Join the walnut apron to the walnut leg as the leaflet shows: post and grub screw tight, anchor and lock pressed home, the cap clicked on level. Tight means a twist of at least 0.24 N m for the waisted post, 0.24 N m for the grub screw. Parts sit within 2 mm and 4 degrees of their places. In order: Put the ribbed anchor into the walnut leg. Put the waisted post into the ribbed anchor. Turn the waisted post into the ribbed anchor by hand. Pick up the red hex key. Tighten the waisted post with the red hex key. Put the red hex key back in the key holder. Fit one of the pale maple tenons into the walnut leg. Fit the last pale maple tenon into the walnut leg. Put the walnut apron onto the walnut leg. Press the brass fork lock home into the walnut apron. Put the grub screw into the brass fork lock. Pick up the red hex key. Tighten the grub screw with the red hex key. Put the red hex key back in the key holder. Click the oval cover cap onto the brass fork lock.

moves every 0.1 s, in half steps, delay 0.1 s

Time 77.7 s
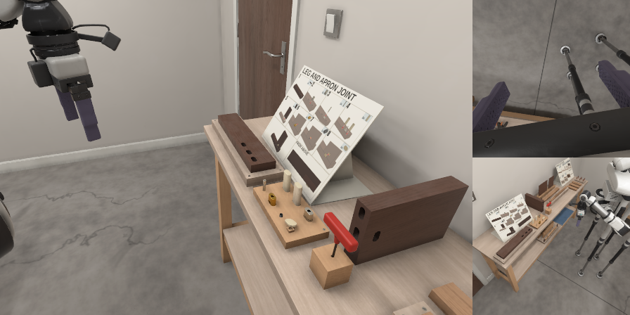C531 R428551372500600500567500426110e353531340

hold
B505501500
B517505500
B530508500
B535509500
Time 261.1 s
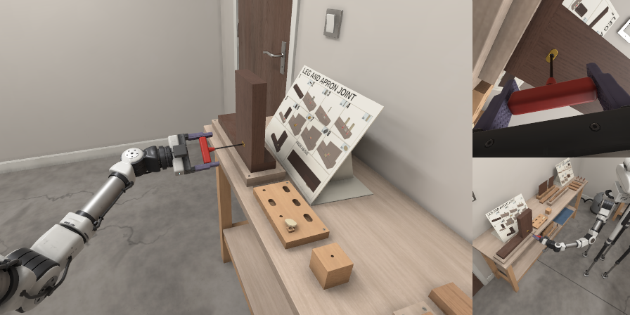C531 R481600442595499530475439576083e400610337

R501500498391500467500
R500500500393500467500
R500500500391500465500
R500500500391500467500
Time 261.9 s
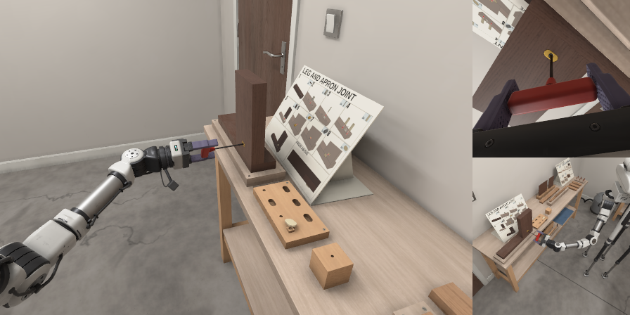C531 R481600441595499531487589543083e394607339

R500498500391500467500
R500500500391500467500
R500500500391500467500
R497500501391502467500
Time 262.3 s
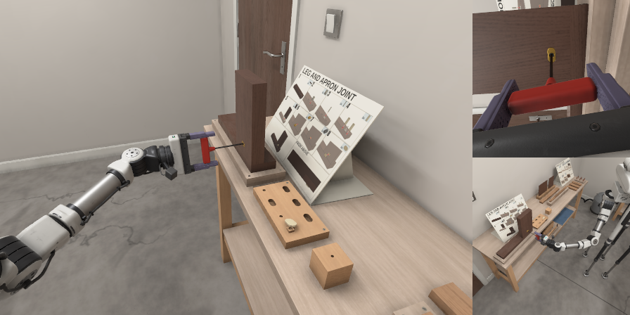C531 R481600441595499531511594467083e390604340

R499498502391502467500
R500500500391500467500
R500500500393500467500
R500500500393502467500
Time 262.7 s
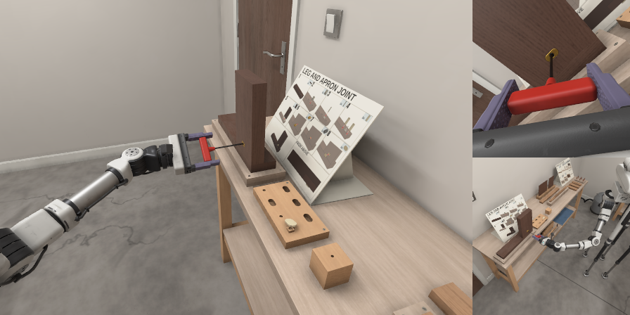C531 R481600442595499531527547416083e387601342

R500500500391502467500
R500500500391500467500
R500500500391500467500
R500500500398502470500
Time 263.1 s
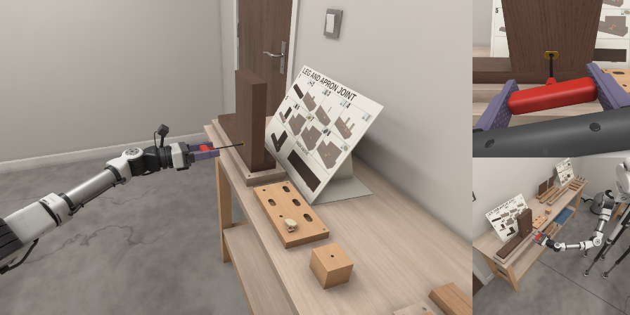C531 R481600442595499531529467410083e383597344

R500500500435502479500
R500500500475500493500
R500500500
R500498500500500500500
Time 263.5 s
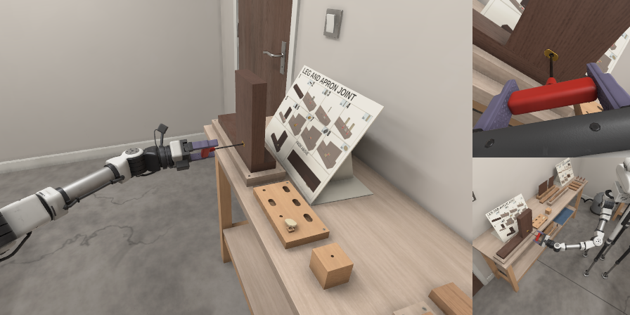C531 R481600442595500530520425437083e380593346

hold
hold
R502498501
R506498502
R507500503
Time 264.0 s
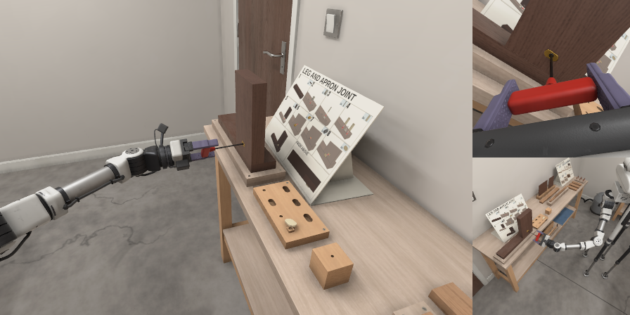C531 R481599442595499530520425437083e381592346

R500500500
R496498499
hold
hold
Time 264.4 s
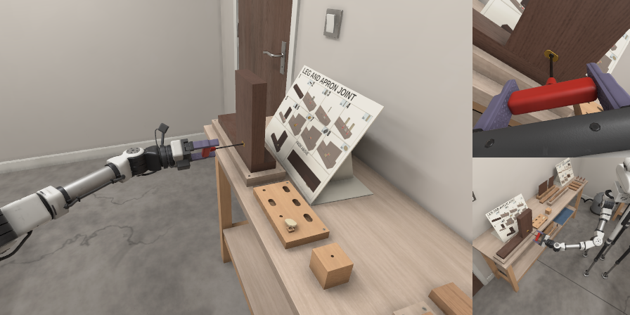C531 R482599442595500530520425437083e381592346

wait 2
R500500500502500501500
R502502501514500503500
R504502501523500507500
R504502501506500502500
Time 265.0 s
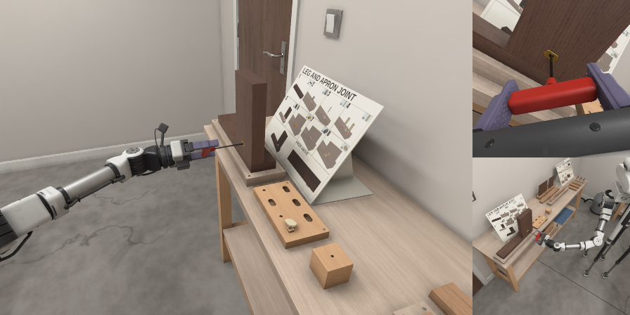C531 R482600442595499530521431431083e381593346

R504502501481500495500
R504502501466500489500
R504502501467500492500
R502500501492500499500
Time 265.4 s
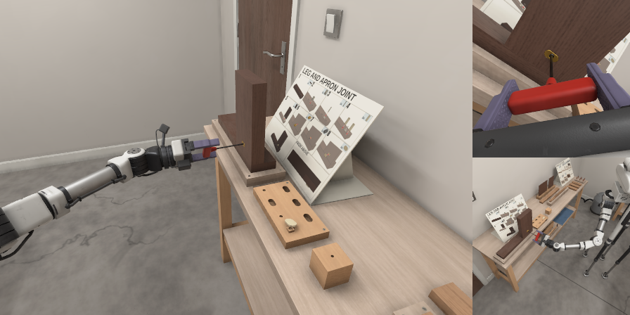C531 R482600442595499530517419444083e381592347

R502500501519500507500
R504500501519500507500
R506500502507500503500
hold
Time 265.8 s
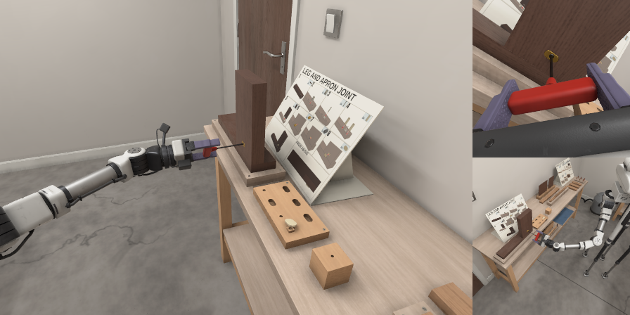C531 R482600442595500530519424437083e382592347

hold
hold
R504500500547498516500
R504500500594496529500
R504500500615496535500
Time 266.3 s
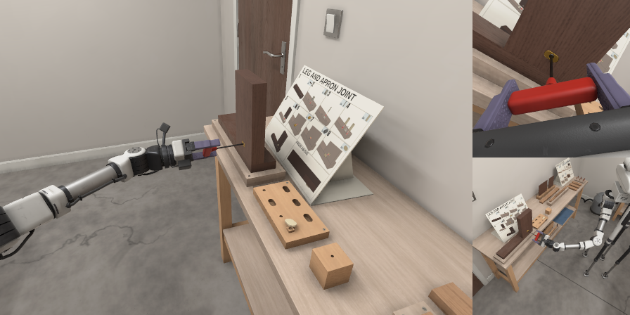C531 R483600442595500530522433429083e382593347

R506500500617498536500
R506500502619498537500
R506500502619498537500
R506500502617498536500
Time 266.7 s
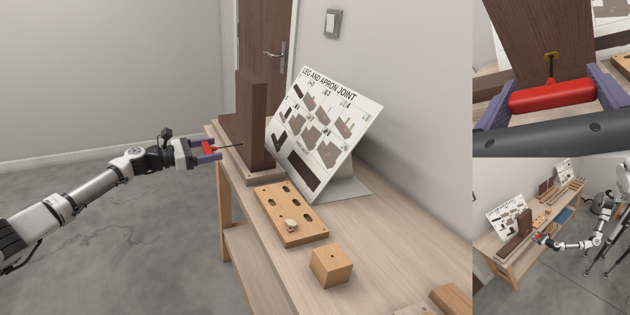C531 R483599442595500531530514406083e386599344

R506500502617498536500
R504502501619498537500
R504502501619498537500
R506502502617498536500
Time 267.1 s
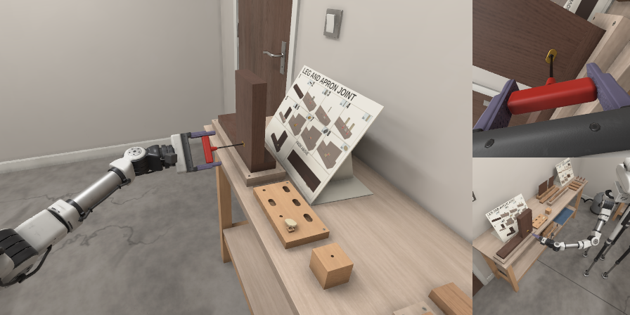C531 R483600442595500531516585450083e390603341

R506502502617498536500
R506502502619498537500
R504502501619498537500
R504500501616498538500
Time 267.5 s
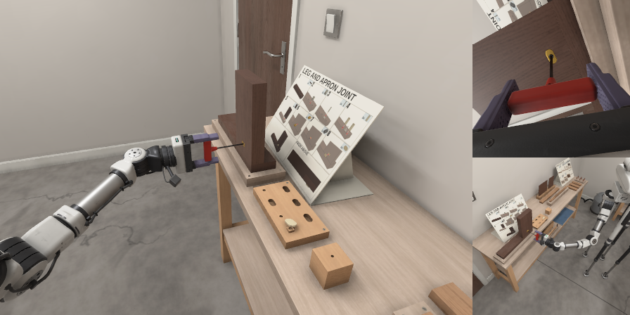C531 R483600442595499531488590541083e395607339

R504502501616498538500
R504502501619500537500
R503502503619500537500
R504502501618500539500
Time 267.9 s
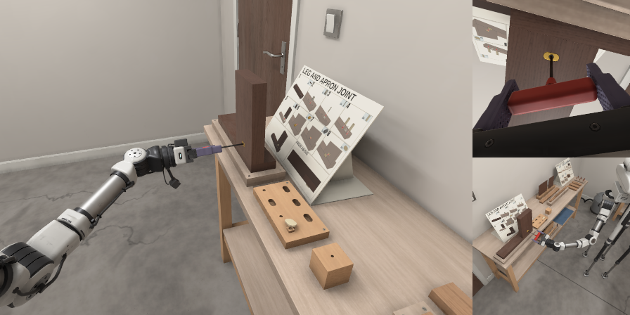C531 R483600442595499531471524592083e398609338

R504502501616498538500
R504502501616498538500
R503502503618500539500
R503502503618500539500
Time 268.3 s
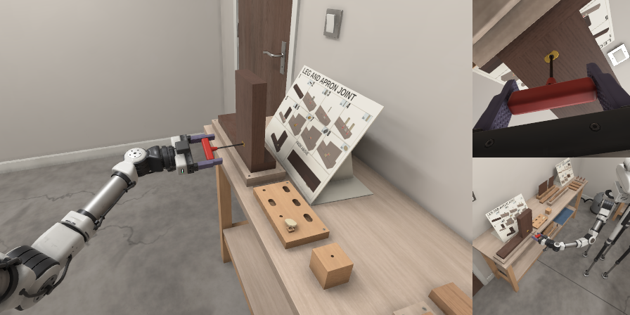C531 R483600442595499531473450582083e400610338

R504502501607498534500
R496502499553498518500
R490502498494498500500
R490502498452500486500
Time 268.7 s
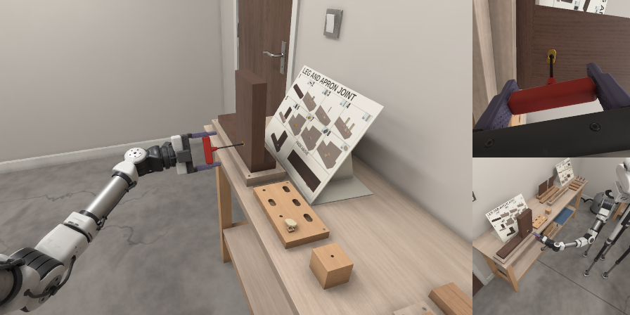C531 R483600442595499531489406532083e402610337

R494502500432500481500
R498500499414500473500
R500498500401500468500
R501498498393500466500
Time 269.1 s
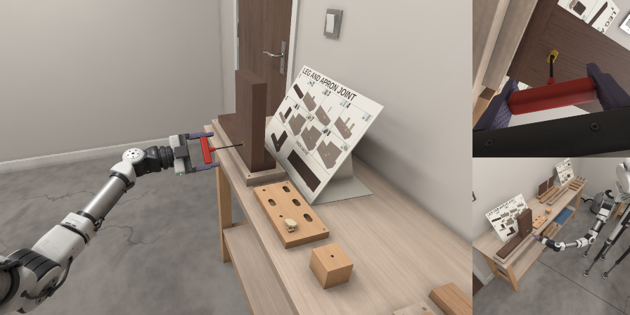C531 R482600442595500531477432570083e400610337

R500500500391500467500
R500500500391500465500e483492504
R500498500391500465500
R500498500391500465500
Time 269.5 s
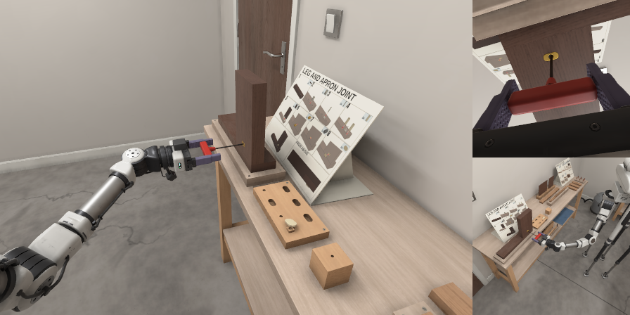C531 R482600442595500531469507595083e398609337

R500500500391500465500
R501500498391500465500
R500500500391502467500
R500498500391502467500
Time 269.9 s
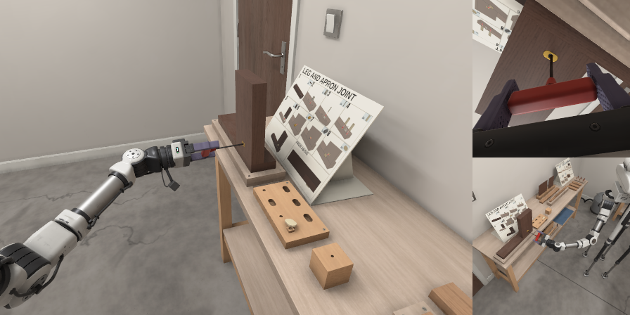C531 R482600441595499531484584552083e395607339

R500498500391500467500
R501500498391500465500
R500500500391500465500
R500500500391500467500
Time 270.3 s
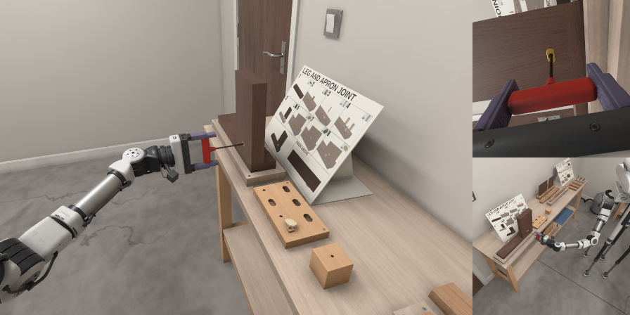C531 R482600441595499531509597476083e392605340

R499498502391500467500
R497498501393500467500
R500500500391500467500
R500500500391500465500
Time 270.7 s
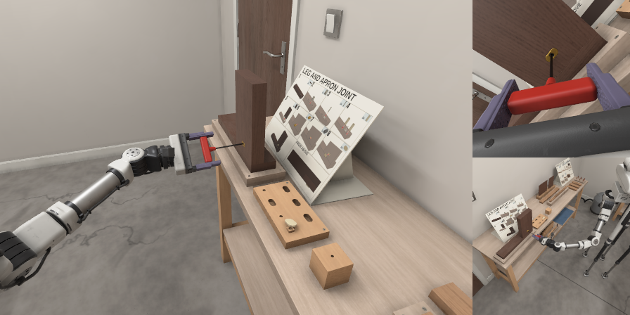C531 R482600442595500531528548416083e387602341

R500500500391500465500
R500500500391502465500
R500500500391502467500
R499500502391500467500
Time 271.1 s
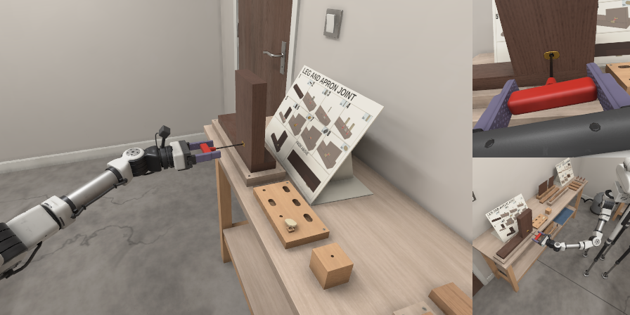C531 R482600442595500531529467410083e384597344

R500500500398500470500
R500500500435500479500
hold
R500500500496500499500
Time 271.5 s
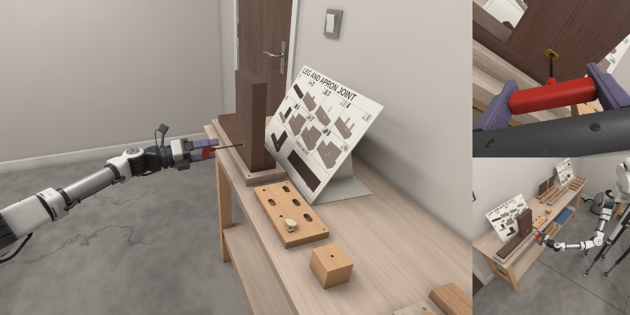C531 R482600442595500531519420443083e381593346

hold
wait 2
R502498501
R502498501500502500500
R504498501
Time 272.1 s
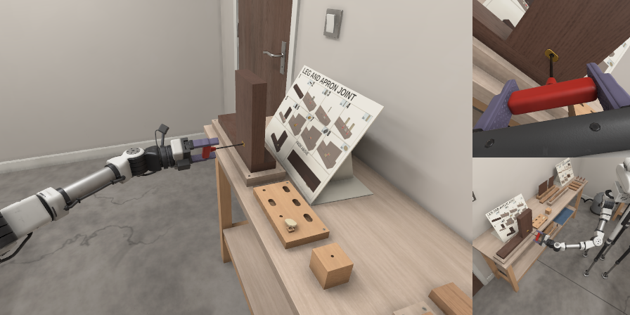C531 R482600442595500531518419445083e381593346

R507500503
R509500504
R509500504
R500500500
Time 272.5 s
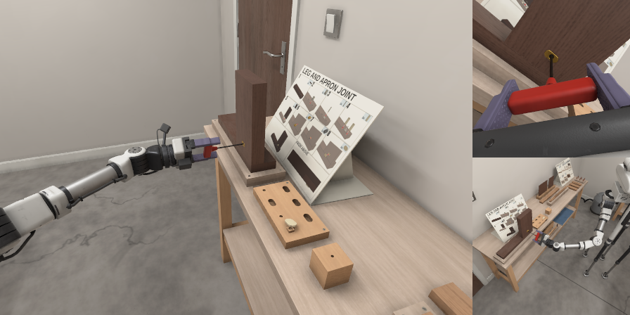C531 R483600442595500530517419445083e382593347

hold
hold
hold
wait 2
R500500500544500513500
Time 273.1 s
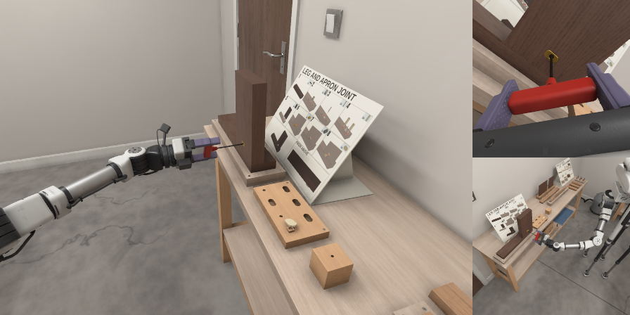C531 R483600442595500530517419445083e382593347

R500500500589498525500
R500500500607498533500
R500498500609498533500
R500498500609498533500
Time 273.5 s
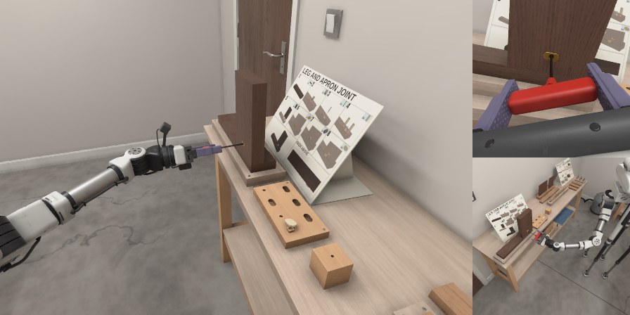C531 R483600442595500530529468410083e384597345

R500500500609498533500
R500500500609498533500
R500500500610498531500
R499500502612498532500
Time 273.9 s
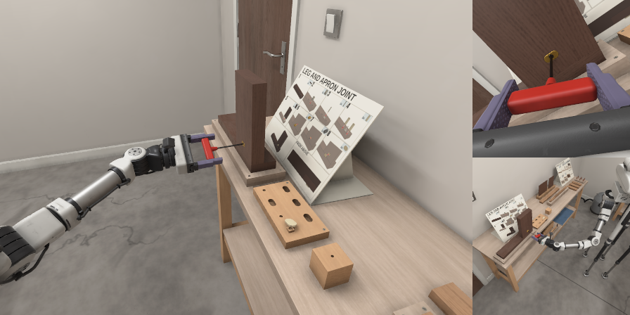C531 R483600442595500531527548417083e388601342

R499500502611498534500
R499498502609498533500
R500500500609498533500
R500500500609498533500
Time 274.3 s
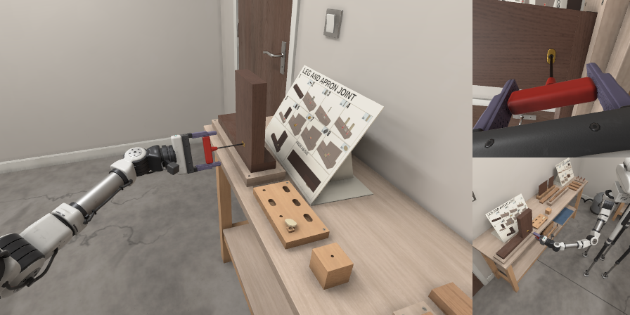C531 R483600442595499530508597478083e393605341

R500500500609498533500
R499500502611498534500
R499500502611498534500
R499500502609498533500
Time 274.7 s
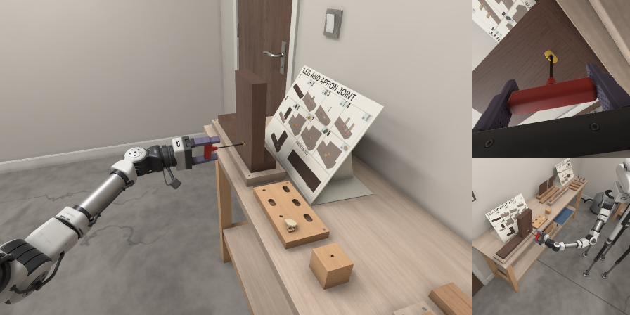C531 R483600442595499530481576562083e397608339

R499500502609498533500
R499500502611498534500
R499500502611498534500
R499500502609498533500
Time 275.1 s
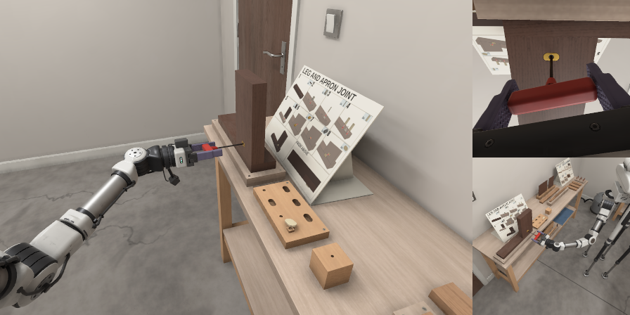C531 R483600442595499530470513594083e399609339

R499500502609498533500
R499500502611498534500
R499500502611498534500
R499500502609498533500
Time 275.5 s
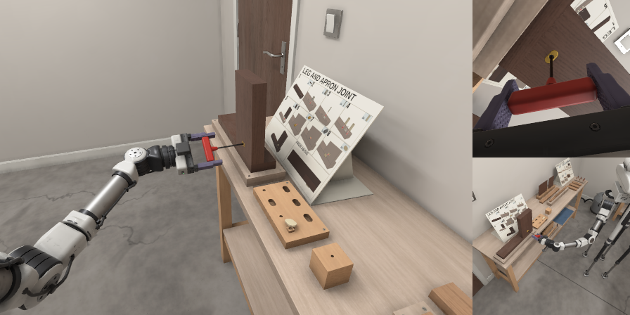C531 R483600442595499530476435573083e401610338

R499500502599498532500
R492500499550498515500
R486500497493498497500
R486500497450500485500
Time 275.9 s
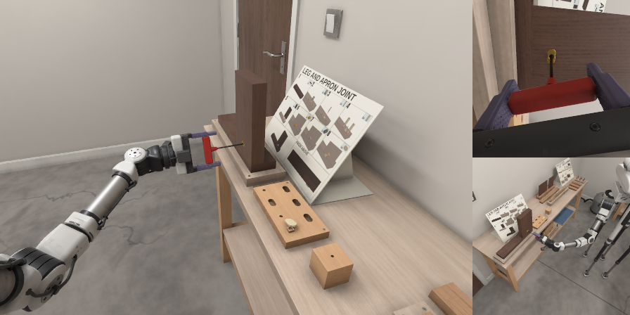C531 R482600442595499531488407534083e402611337

R496500499431500480500
R503500499414502473500
R501500498401502468500
R500498500393500467500
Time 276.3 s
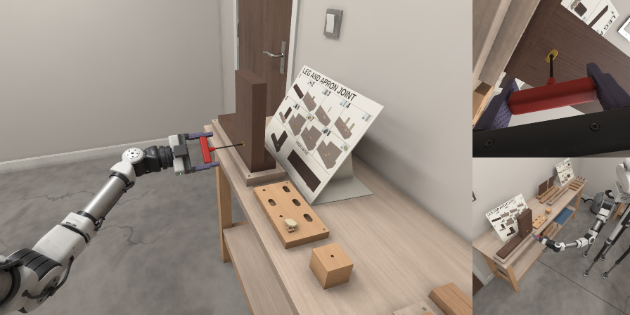C531 R481600442595499530476438574083e401610337

R500498500391500467500
R501498498393500467500
R501502498391502465500e484494502
R500500500391500465500
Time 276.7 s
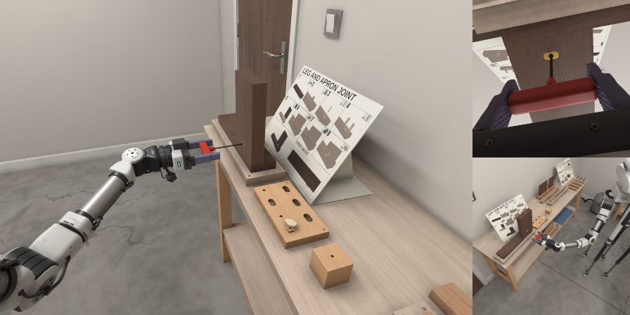C531 R481600441595499531470514594083e399610337

R500500500391500467500
R501498498391502467500
R500498500391502467500
R500500500391500467500
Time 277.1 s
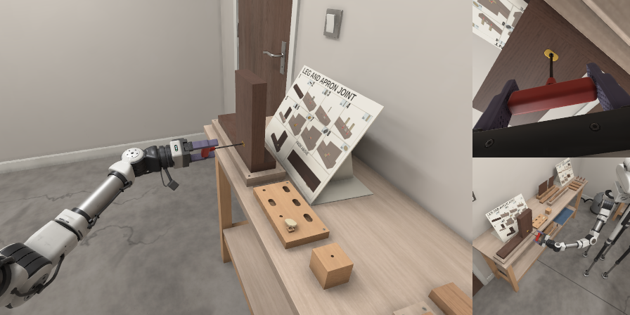C531 R481600441595499530487588545083e396608339

R500498500391500467500
R500500500391500467500
R499500502391500467500
R500500500391500467500
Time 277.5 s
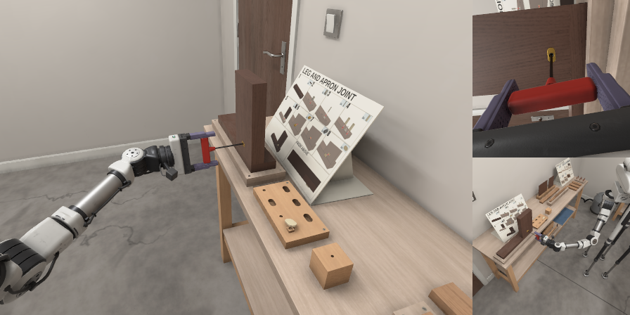C531 R481600442595499531511594469083e393606339

R500498500393502467500
R500498500391502467500
R497500501391500467500
R500500500391500467500
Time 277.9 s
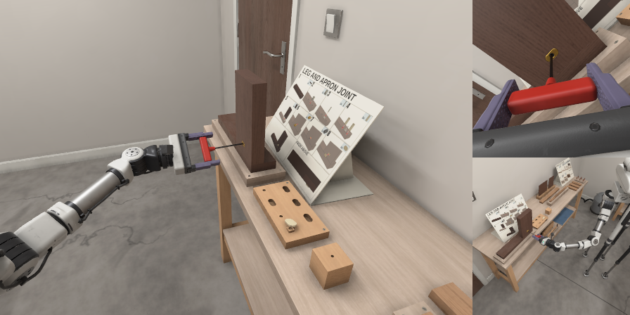C531 R481599442595500531528540413083e389603341

R500500500391502467500
R500500500391502467500
R500500500391500467500
R501500498391500467500
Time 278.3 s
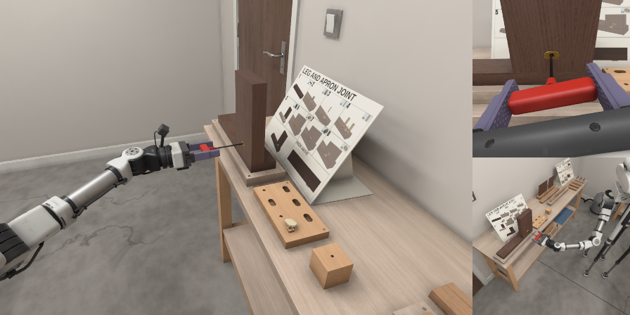C531 R481600442595500530529469409083e386600343

R500500500399500468500
R500500500435500479500
hold
hold
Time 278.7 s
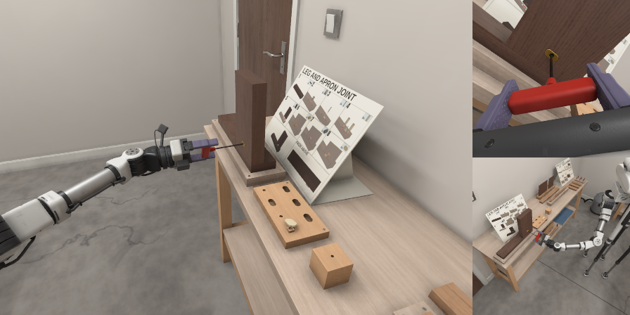C531 R481600442595500531518420443083e382595345

hold
R499498502500502500500
R501498503
R504498501
R508500501
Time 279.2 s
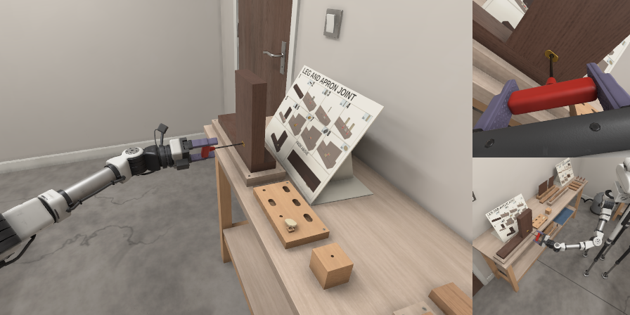C531 R481599442595499530518420443083e383595345

R508500501
R500500500
hold
hold
